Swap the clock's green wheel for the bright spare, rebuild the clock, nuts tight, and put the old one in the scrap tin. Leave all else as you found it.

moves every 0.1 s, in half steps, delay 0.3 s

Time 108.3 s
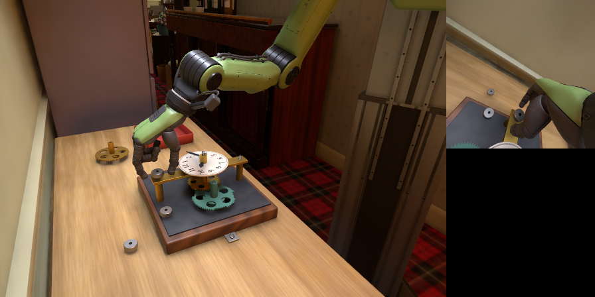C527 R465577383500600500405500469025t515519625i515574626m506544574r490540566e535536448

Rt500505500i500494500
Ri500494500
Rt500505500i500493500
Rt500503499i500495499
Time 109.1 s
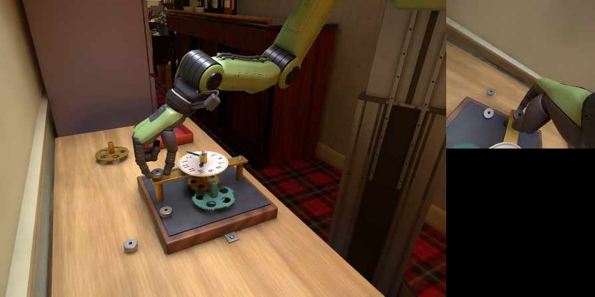C527 R464577383500600500405500469011t515528625i515564627m506544574r490540566e535536448

R500498500m500500497r500500497
R500488500t501515496m500500497
R500476500500502500500m500500497r500500497
R492470499500506500500
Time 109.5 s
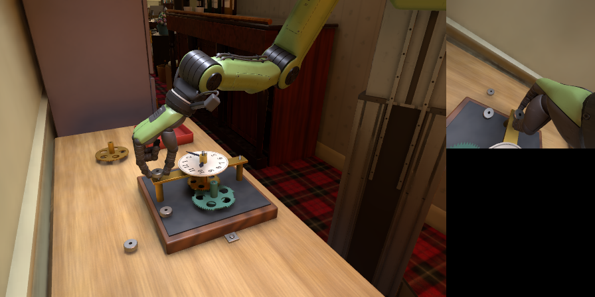C527 R464577383500600500405500469009t515530624i515563626m506544572r490540563e535536448

R482472500500508500500m500500497r500501497
R466486500500508500500
R451504502500510500500m500500497r500501498
R433518502500510500500
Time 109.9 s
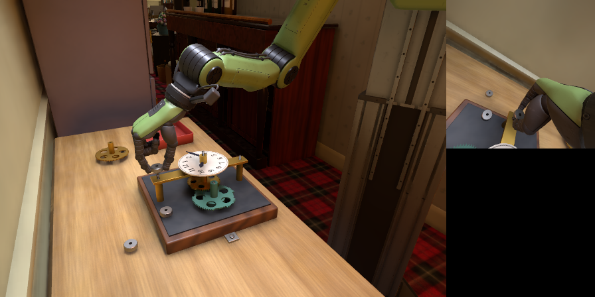C527 R464573383500600500405500470009t515529624i515563625m507544568r490540560e534536448

R423524502500510500500m500500497r500501498
R429528503500508500500
R443530503
R465540504
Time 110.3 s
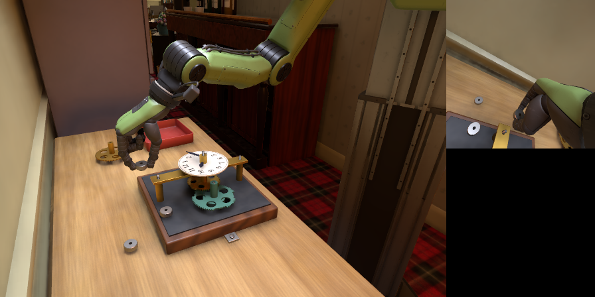C527 R454573383500600500403500477009t515529624i515563625m507544565r490541557e528533444

R484548502500496500500
R496556501500494500500
R498556502500492502500
R500556502500494502500
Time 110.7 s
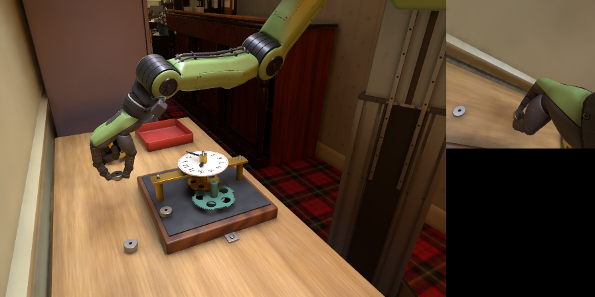C527 R442580383501600500402501480009t515529624i515563625m507544563r490542556e522528438

R500552500500494500500
R500544500500494500500
R500536500
R502524500
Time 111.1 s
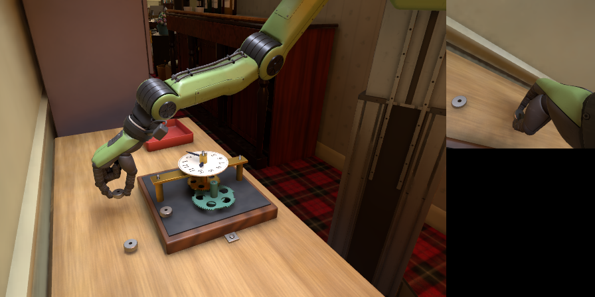C527 R442592384500600500403500476009t515529624i515563625m507544563r490542556e522527435

R500514500500498500500
hold
R500502500
hold
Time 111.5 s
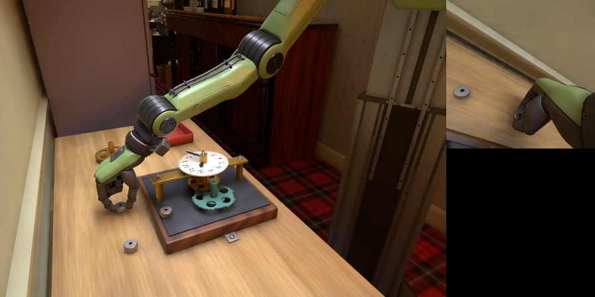C527 R442600384501600500404501473009t515529624i515563625m507544563r490542556e521526431

hold
Rt501508498i501493498
Rt500499500i500499500
Rt500498500i500501500
Rt500498500i500503500
Rt500497500i500504500
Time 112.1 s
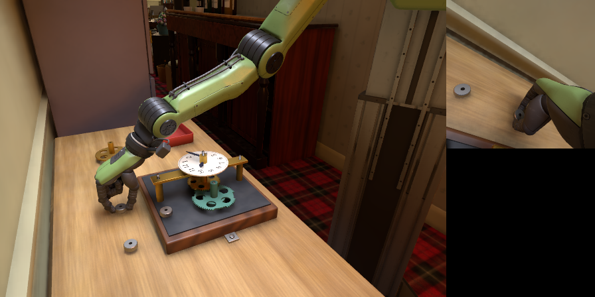C527 R442601384500600500404500472010t515529624i515563625m507544563r490542556e521526431

Rt501493500i500510500m500500502r500499503
Rt501493500i500512500m500500506r500499505
Ri500512500m500501507r500499507
Rt500498500i500509500m500500506r500499506
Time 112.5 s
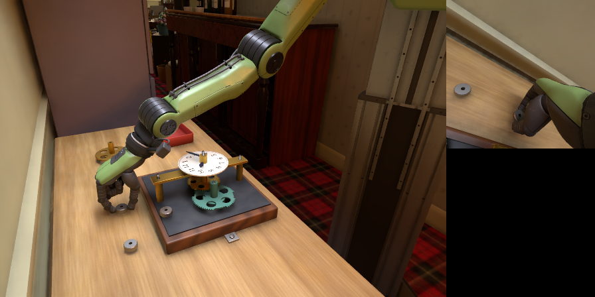C527 R442601384500600500404500472014t514525625i515565625m507544563r490542556e521526431

Rm500500506r500499505
hold
Rr500500502
Ri499500500
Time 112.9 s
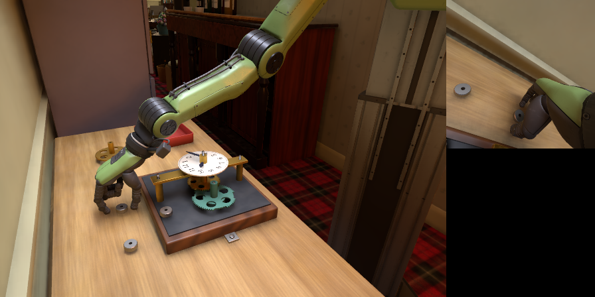C527 R442601384500600500404501472027t515519625i515577625m507544570r490541563e521526431

Ri499499501
Rt500505499i500497500
R500496500t500511498i501491499m500500498r500500498
R502488500500502500500t501515497i502485498m500500497r500500497
R500476500m500500497
R500468500500504500500t499492501i499504501m500500502r500500502
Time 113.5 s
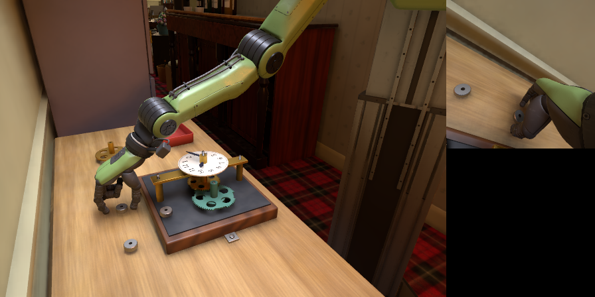C527 R442601384500600500404500472024t515521624i515577625m507544574r490540566e521526431

R500468500500504500500t499487502m499500502
Rt499488502
Rm500500501
hold
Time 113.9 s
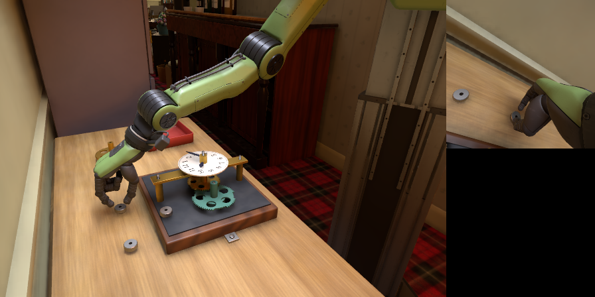C527 R442596384500600500403500474013t515528623i516568625m507544572r490540564e522527433

R500500500
R500494500m500500501
R500484500500502500500
R500482500
hold
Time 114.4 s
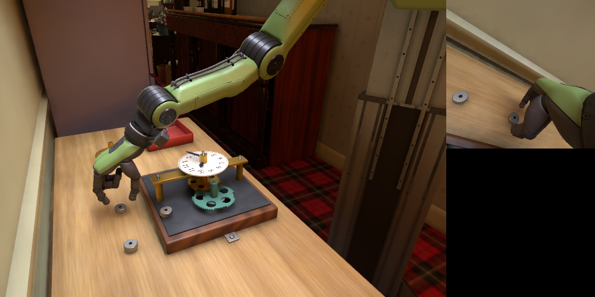C527 R442594384500600500403500475024t515520624i515574625m507544574r490540566e522527434

hold
hold
hold
Rt500496501i500505501
